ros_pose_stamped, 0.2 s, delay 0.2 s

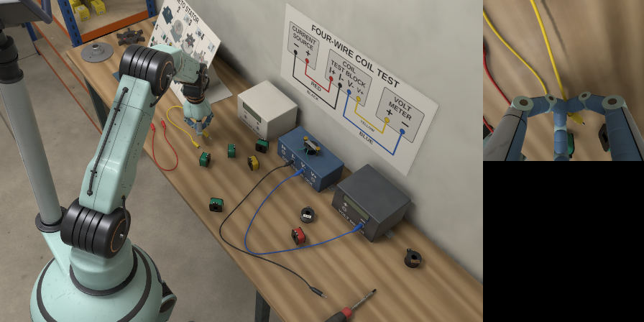R 444 321 38, 1 1 -100, 56 -83 0, 0, tips 0 0 130, 7 7 131, -9 0 131. Base. Camera -86 -629 1173, 38 51 -77, 80 -60 0
pose: {position: {x: 0.4437, y: 0.3215, z: 0.0384}, orientation: {x: -0.957, y: -0.290, z: -0.004, w: 0.002}}
gripper: {position: 0.0000}
thumb: {thumb_x: 0.0000, thumb_y: 0.0001, thumb_z: 0.1304}
index: {index_x: 0.0072, index_y: 0.0075, index_z: 0.1307}
middle: {middle_x: -0.0091, middle_y: 0.0001, middle_z: 0.1310}
base: {forward: 0.0000, left: 0.0000, turn_left: 0.000}

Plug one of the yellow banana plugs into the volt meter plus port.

pose: {position: {x: 0.4436, y: 0.3202, z: 0.0819}, orientation: {x: -0.957, y: -0.290, z: -0.003, w: 0.002}}
gripper: {position: 0.0151}
thumb: {thumb_x: 0.0000, thumb_y: 0.0161, thumb_z: 0.1164}
index: {index_x: -0.0138, index_y: -0.0086, index_z: 0.1092}
middle: {middle_x: 0.0139, middle_y: -0.0079, middle_z: 0.1090}
base: {forward: 0.0001, left: 0.0000, turn_left: 0.000}
